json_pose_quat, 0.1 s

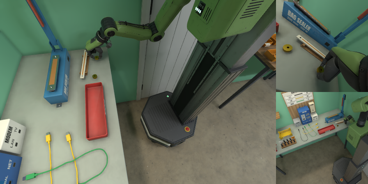R 503 -300 851, -4 -12 -99, 95 -31 0, 12, tips 15 26 124, 15 61 126, 7 45 64, -10 43 57. Base. Camera 514 355 1419, -23 -50 -84, -93 36 4
{"arm": {"position": [0.503, -0.300, 0.851], "rotation": [0.038, 0.808, 0.586, -0.052], "gripper": 0.012, "thumb": [0.015, 0.026, 0.124], "index": [0.015, 0.061, 0.126], "middle": [0.007, 0.045, 0.064], "ring": [-0.010, 0.043, 0.057]}, "base": [0.000, 0.000, 0.000]}

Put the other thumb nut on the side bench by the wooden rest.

{"arm": {"position": [0.500, -0.301, 0.839], "rotation": [0.038, 0.808, 0.586, -0.053], "gripper": 0.000, "thumb": [0.016, 0.033, 0.123], "index": [0.016, 0.053, 0.123], "middle": [0.007, 0.044, 0.065], "ring": [-0.010, 0.042, 0.057]}}
